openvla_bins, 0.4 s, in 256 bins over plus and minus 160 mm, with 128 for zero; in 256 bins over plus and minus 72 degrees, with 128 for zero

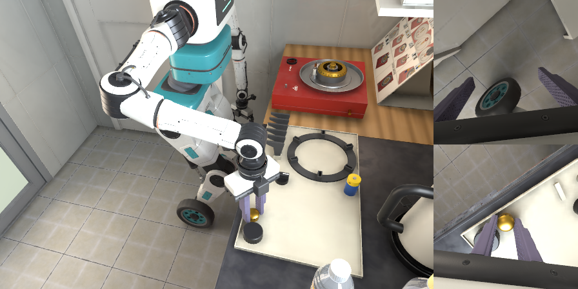R 97 182 821, 9 74 67, 85 -41 33, 33. L 147 -88 1838, 4 75 66, 70 45 -56, 128. Base. Camera 1512, -8 -72 -69

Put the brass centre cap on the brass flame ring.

137 90 118 128 126 125 46 128 128 128 128 128 128 255 128 128 128
